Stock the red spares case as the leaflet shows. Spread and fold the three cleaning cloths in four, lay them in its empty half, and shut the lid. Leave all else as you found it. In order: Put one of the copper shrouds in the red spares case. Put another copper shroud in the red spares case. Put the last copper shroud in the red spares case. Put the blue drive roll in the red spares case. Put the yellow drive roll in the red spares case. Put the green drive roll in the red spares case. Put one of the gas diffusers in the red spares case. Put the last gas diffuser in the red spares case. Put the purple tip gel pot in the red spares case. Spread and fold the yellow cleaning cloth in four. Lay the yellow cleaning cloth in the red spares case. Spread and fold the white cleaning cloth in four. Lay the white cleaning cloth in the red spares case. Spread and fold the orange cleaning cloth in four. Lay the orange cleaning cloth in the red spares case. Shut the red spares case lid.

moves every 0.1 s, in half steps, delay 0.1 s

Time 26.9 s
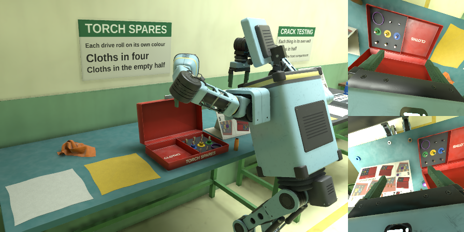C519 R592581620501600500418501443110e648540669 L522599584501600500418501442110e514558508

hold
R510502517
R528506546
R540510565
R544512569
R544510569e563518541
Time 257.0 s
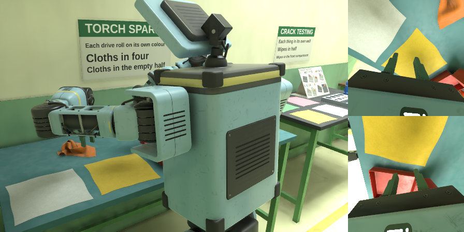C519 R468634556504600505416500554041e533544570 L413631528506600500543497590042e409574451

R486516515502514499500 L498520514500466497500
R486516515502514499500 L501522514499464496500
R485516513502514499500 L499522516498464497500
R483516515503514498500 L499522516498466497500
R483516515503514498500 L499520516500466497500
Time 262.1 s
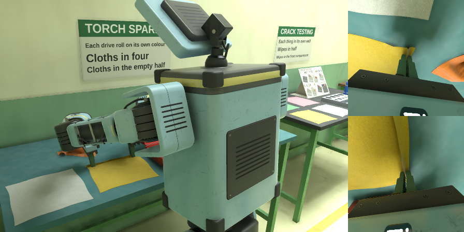C519 R456666569511599508443500582004e518578556 L412664542512599508449499586003e420592464

hold
L500508500
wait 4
R500508500
L499506498
R500506500
L500508500
hold
hold
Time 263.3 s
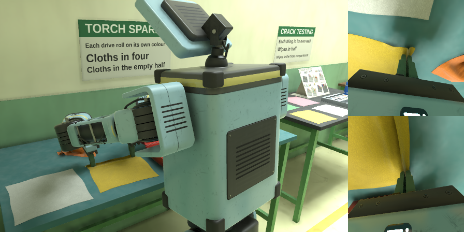C519 R456666569511599509443500582003e518578555 L412664542511599508449499586003e420592464

L499506498
hold
L500508500
hold
hold
hold
R500508500
hold
hold
R500506500
hold
hold
R500508500
hold
R500506500
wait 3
R500508500
hold
R500506500
hold
hold
R500508500
hold
R500506500
hold
hold
R500508500
hold
hold
R500506500
hold
hold
R500508500
hold
hold
R500506500
hold
hold
R500508500
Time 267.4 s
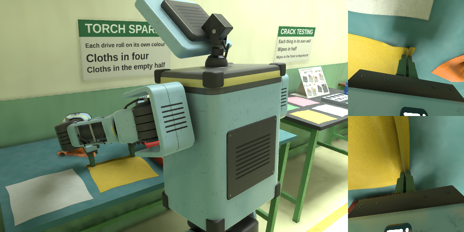C519 R456666569511599509443499582003e518578555 L412664542511599508449499586003e420592464

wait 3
R504486495501500502500 L503488493501500502500
R507466490505500504500 L506468488505500504500
R509452486509500506500 L508452487509500506495
R514454478509500506500 L512452482509500506500
R517458475507502507500 L515458477508500504500
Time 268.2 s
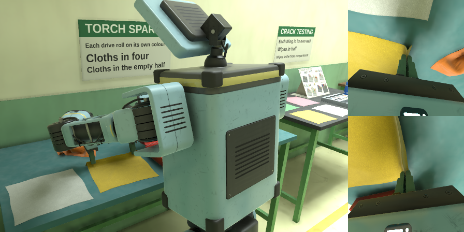C519 R457660567509599512442495582002e521570560 L413658540509599512449495586002e416589458

R518462474507500507500 L516462474509500506500
R519466469508500504500 L518466470507500507500
R521470465508500504500 L520470466507500507500
R523476464509500506500 L521476465508500504500
R525482462509500506500 L523480464508500504500
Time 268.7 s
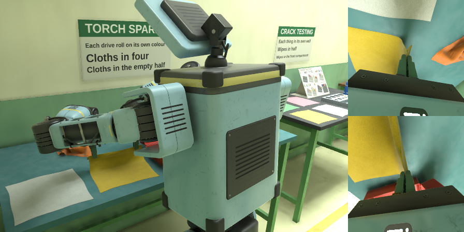C519 R462649559503598520443485581002e525555564 L418648532503598519449485585002e410585445

R526488461508500504500 L523486461509500506500
R527492458506500505500 L525492460509500506500
R526498457506500505500e492472486 L525498460509500506500
R525504460508500504500 L523502461507500507500
R525510460508500504500 L523510461507500507500
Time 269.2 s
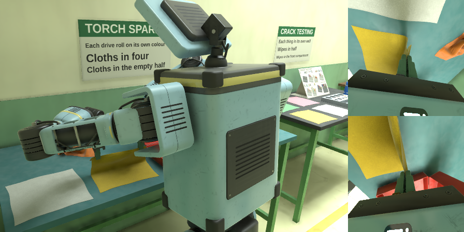C519 R468646550497596527444476580002e525546562 L424644523499596527450476583002e407584432

R523514461509500506500 L523516461509500506500e500500458
R525522462509500506500e486514488 L522522462509500506500
R523526464509500506500e490532497 L520526466507500507500
R519532469509500506500e491544501 L519532469507500507500
R516532474508500504500e491548501 L517532473509500506500
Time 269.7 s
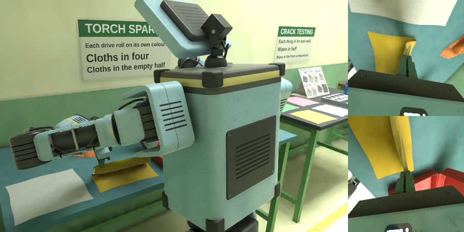C519 R475650538492593536446465577002e521548559 L431649511492593535452466581002e408585421

R511522485504500502500 L510522483
R504506495501500502500
hold
hold
L500502500
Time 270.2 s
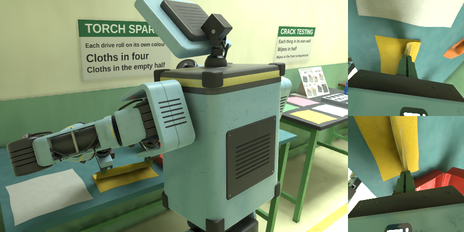C519 R477654534489591539447461575002e520554559 L433653507490592539453461579002e408587417

hold
R502502499
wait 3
R505516494505502504500e497526500 L506514491504500505500
R509532486509502506500e494552499 L510530483509500509500
R512542482510500507500e495564496 L512540482510500507500
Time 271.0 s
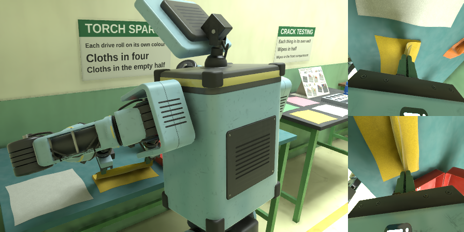C519 R478655534488591541448459575002e520556559 L434654507489591540453460579002e409588417

R508538487509500506500e498560497 L507538485509500506500
R503524493505500504500e500538497 L504524492506500505500
R502510499
hold
R502502499
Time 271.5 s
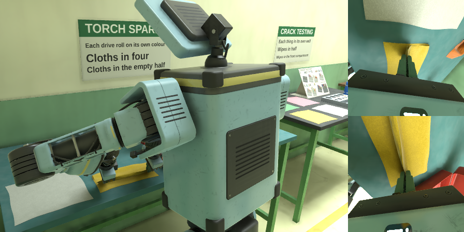C519 R479663531485587546450453572002e519568558 L436661504484588546455453576002e411592413

hold
hold
hold
R500500500500500500519 L500500500500500500520
hold
hold
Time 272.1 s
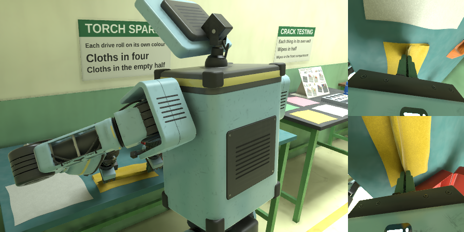C519 R479663531485587546450453572008e519568558 L436661504485588545455453576005e411592413

hold
hold
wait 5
R509500489495500496500 L506500488495500496500
R516500478490500493500 L515500477489500491500
R520498473489500491500 L520498473487500489500
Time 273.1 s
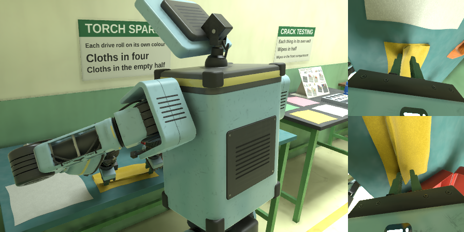C519 R480663530486588545449454573021e519568558 L436661503486589544455454577022e411592413

R519498472489500491500 L520498473489500491500
R521500470486500491500 L519498472487500492500
R520498473486500491500 L518496474487500492500
R511486485489500491500 L511486485489500491500
R504474495490500493500 L504476495489500491500
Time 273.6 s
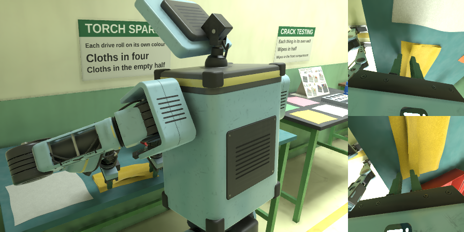C519 R485663522493594534446468578021e521568560 L442661495493594533452468581022e410590411

R500468500490500493500 L500470500489500491500
R500470500489500491500 L501470502487500492500
R500470500487500492500 L500470500487500492500
R498468501487500492500 L500468500489500491500
R500468500489500491500 L500468500489500491500e492480516
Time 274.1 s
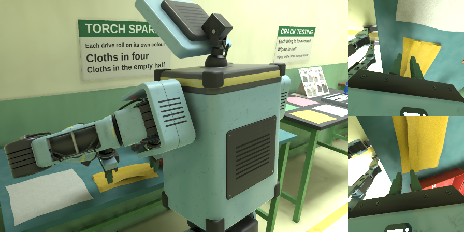C519 R486655522500597524444480580021e524564564 L442653495501597523450481584022e409586414

R500470500490502493500 L501468502489500491500
R500470500490500493500 L501468502489500491500
R500470500490500493500 L500470500490500493500
R500482500494500495500 L500482500
R500494500
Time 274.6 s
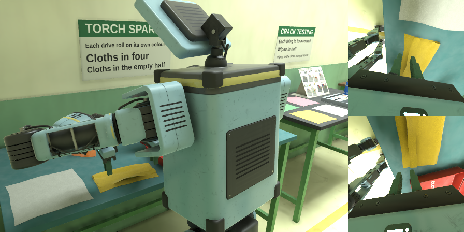C519 R486647522507599515443492582021e528561568 L442645495508599513449492586022e407582418

hold
hold
R495514506499502498520 L495512506499500498520
R488526514496504498500 L489526513496500498500
R486530518 L488532514496498498500
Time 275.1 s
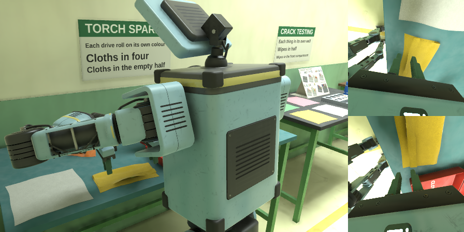C519 R485647522509599512444495583032e528561568 L441645496509599511449495586033e407582418

R486528518497502500500 L488530514496498498500
R486530515496504498500 L489530513
R486530515496504498500 L491530514498500497500
R485530516 L488530514498498497500
R486530515499502498500 L488530514
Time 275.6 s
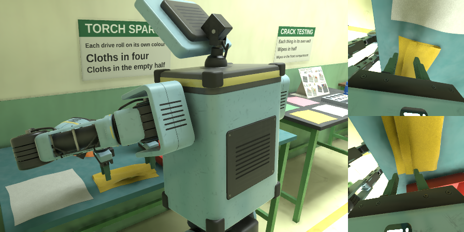C519 R481655527511599508446499584041e528567568 L438654500512599508448499585042e408586423

R488528514 L489528513497500500500
R491528511 L491528511
R492528513498500501500 L494528512500500500500
R494526512 L493526510
R496516508 L495516506
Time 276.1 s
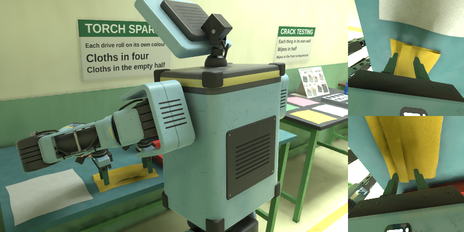C519 R479663531512599507447500585041e527573567 L436662503512599507447501585042e409590427

hold
hold
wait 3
R500502500 L500502500
L500504500
R500504500 L501506502
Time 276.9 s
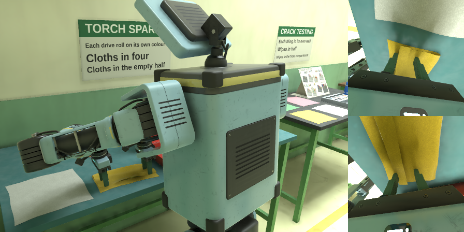C519 R478665531512599507447500585041e528574567 L435663504512599507447500585042e409591427

R500504500 L501506502
R500506500
L502504499
hold
R501504502 L500502500
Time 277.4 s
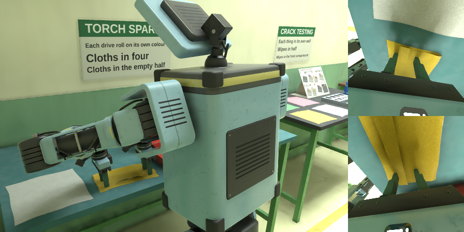C519 R478665531512599507447500585041e527575566 L435664504512599507447500585042e409591428

hold
hold
R500504500502500499490 L500502500500500500490
R500504500502500499490 L500502500500500500490
R501504502500500500490 L500504500500500500490
R501504502500502500490 L500504500500500500490
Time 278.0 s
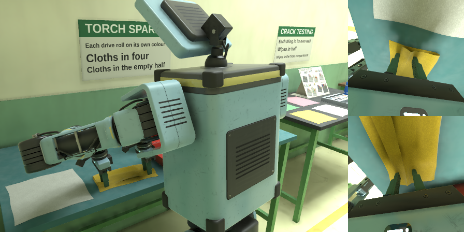C519 R478665531512599507447500585032e527575566 L436664504512599507447500585033e409591428

R500502503500502500490 L500504500500500500490
R500502503500500500490 L500504500500500500490
R500504503
R501504502502500499497 L497504500500500500497
hold
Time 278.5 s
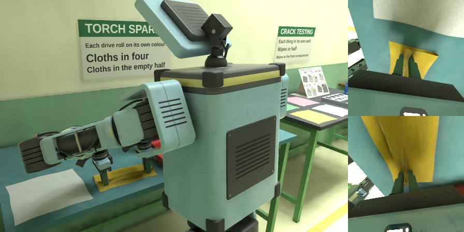C519 R478665531512599506447501585013e528575567 L436664504512599507447500585014e409592428

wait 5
R501502502 L499506498
hold
R500504503 L497504500
hold
hold
R501504502500500500529 L500504500500500500528
hold
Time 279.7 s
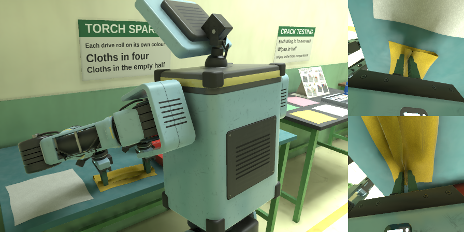C519 R478665531512599507447501585011e527575566 L436664504512599507447500585012e409592428

L499506498
L499506498
hold
hold
L500504497
hold
R500502500
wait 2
R501490504503500500500 L497492500
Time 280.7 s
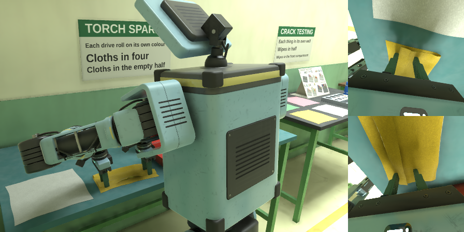C519 R478665531512599507447501585039e527575566 L436664504512599507447500585039e409592428

R499480506 L494480502
R499484506 L495482504500498500500
hold
hold
hold
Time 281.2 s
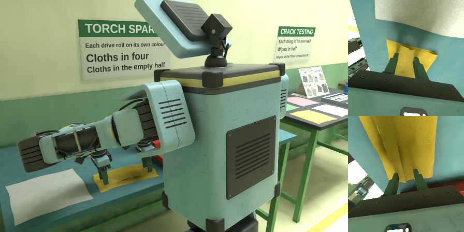C519 R478663532512599508447499585039e528573567 L435662504512599507447500585040e409590427

R489498513500500500492 L490496517500500500492
R480496527 L481494531
R476496535 L475494538
R476500532 L477500536500502500500
R480510524 L481510528
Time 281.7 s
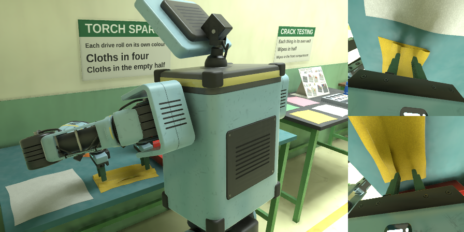C519 R475662536512599508447499585031e528573567 L432661508512599507447500585032e409590432

R487520517 L487520519
R494516509 L493516507
hold
L500502500
R500502500
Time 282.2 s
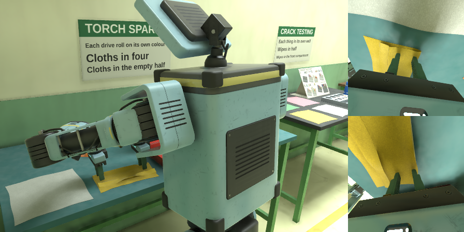C519 R472665541512599508447500585031e527575566 L428663514512599507447500585032e410592436

hold
R500504500 L500504500
R500506500 L502506499
R503508500 L502508499
R501508502 L500508500
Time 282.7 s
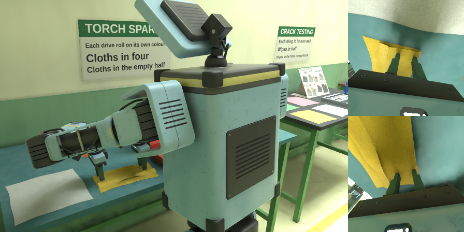C519 R472665541512599508447500585031e527576566 L428664514512599507447500585032e410592436

R501508502 L501510502
L501512502
L500510500
hold
R501508502500500500500
hold
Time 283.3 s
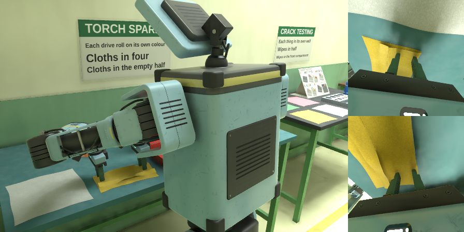C519 R472666541512599508447500585031e527576566 L429664514512599507447500585032e411593436

hold
R501508502500500500490 L500508500499500498490
R501506502500500500490 L500506500499500498490
R501506502502500499490 L500506500500500500490
R501506502502500499490 L500506500500500500490
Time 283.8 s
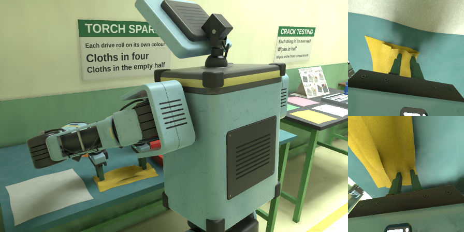C519 R472666541511599507447500585022e528576566 L429664514512599507447501585023e411593437

R501504502502500499490 L502506499500500500490
R501506502500500500493 L500506497500500500493
R501506502500500500495 L499508498500500500494
hold
L499508498500500500495
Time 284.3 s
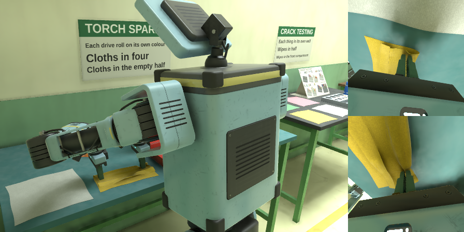C519 R472666541511599507447500585003e527576566 L429664514512599507447500585005e411593436

hold
hold
R503508500499500498490
hold
hold
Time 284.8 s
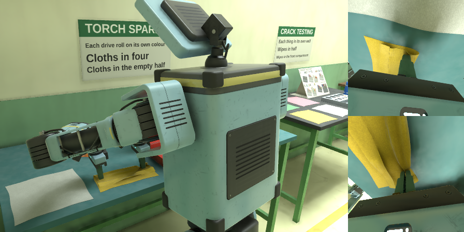C519 R472666541511599507447500585002e527576566 L429664514512599508447500585000e410593436

hold
R501506502502500499500
hold
hold
R503508500
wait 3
L502494499
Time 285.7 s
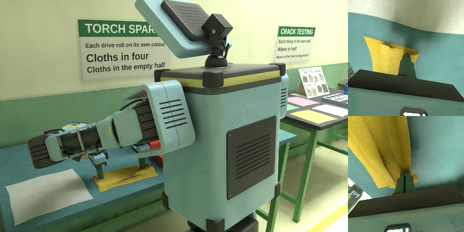C519 R472666541511599508447499585002e527576566 L429664514511599508447500585000e410593436

L502488496499500498500
hold
hold
hold
L504494499500498500540
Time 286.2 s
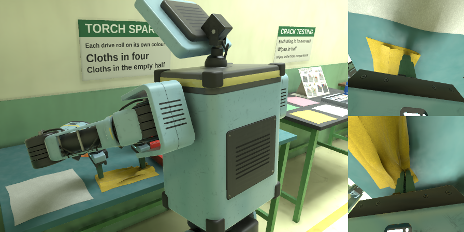C519 R472666541511599508447499585002e527576566 L429663514512599507447500585000e410592436

L508490497500498500540
L506494498500500500537
L503504498
L502512499
L502514499
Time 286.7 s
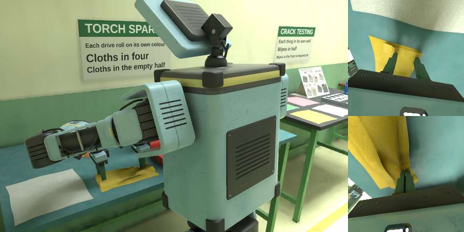C519 R472666541511599508447499585002e527576566 L430662513512599507447500585044e410592435

L500510500
hold
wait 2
L500502500
L501506502
L501508502
